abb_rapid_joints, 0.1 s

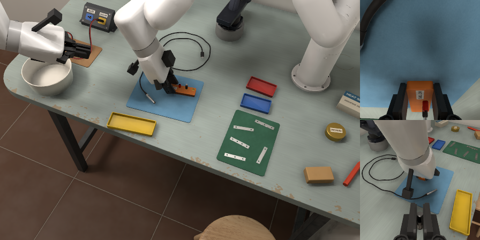R joints 22 40 -43 90 54 123 -156, 488 -236 998, -57 70 -42, 78 63 0, 7. L joints -84 -46 132 102 25 72 -35, 343 -44 832, -13 40 -91, -95 -30 0, 29. Camera 949 336 1679, -49 -28 -83, -51 86 1
T_ROB_R: MoveAbsJ [22.3,40.3,-43.2,89.9,54.2,122.9,-156.5], vmax, fine, tool0;
T_ROB_R: g_MoveTo 6.5;
T_ROB_L: MoveAbsJ [-83.9,-46.2,131.8,101.5,25.0,72.1,-34.9], vmax, fine, tool0;
T_ROB_L: g_MoveTo 29.2;

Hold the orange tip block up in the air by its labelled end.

T_ROB_R: g_MoveTo 0.0;
T_ROB_L: MoveAbsJ [-83.5,-45.4,131.2,101.5,24.4,72.8,-35.0], vmax, fine, tool0;
T_ROB_L: g_MoveTo 0.0;
